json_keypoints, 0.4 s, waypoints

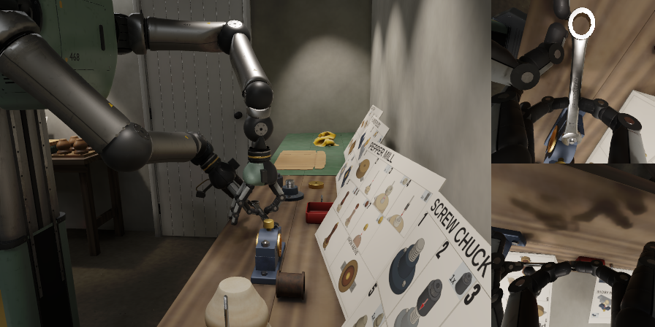R 454 219 78, 64 9 -77, -27 95 -12, 4, tips 0 -12 129, 23 102 129, 0 10 131, -23 101 131. L 504 137 77, 0 1 -100, 93 37 0, 11, tips 0 16 130, 23 -78 145, 0 -13 131, -23 -78 145. Base. Camera 676 -868 435, -20 96 -21, 98 19 -4
{"right": {"points": [378.0, 208.1, 169.5, 457.7, 207.0, 79.1, 451.1, 230.1, 76.2], "thumb": [0.0, -11.7, 128.9], "index": [23.0, 102.4, 129.5], "middle": [0.0, 10.3, 130.7], "ring": [-23.0, 101.2, 130.5]}, "left": {"points": [504.6, 135.6, 197.1, 518.7, 142.4, 77.1, 489.8, 130.7, 77.1], "thumb": [0.0, 16.3, 129.7], "index": [23.0, -77.6, 145.2], "middle": [0.0, -12.6, 131.3], "ring": [-23.0, -77.6, 144.9]}, "base": [0.0, 0.0, 0.000]}

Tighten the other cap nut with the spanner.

{"right": {"points": [385.7, 217.1, 168.2, 466.1, 211.4, 78.4, 460.3, 236.4, 75.3], "thumb": [0.0, -12.7, 128.6], "index": [23.0, 102.6, 129.3], "middle": [0.0, 11.3, 131.3], "ring": [-23.0, 103.6, 128.0]}, "left": {"points": [509.8, 138.7, 196.8, 518.7, 142.8, 76.8, 499.8, 136.2, 76.8], "thumb": [0.0, 8.6, 125.5], "index": [23.0, -77.5, 145.2], "middle": [0.0, 1.7, 122.3], "ring": [-23.0, -77.7, 144.8]}, "base": [0.1, 0.2, 0.000]}
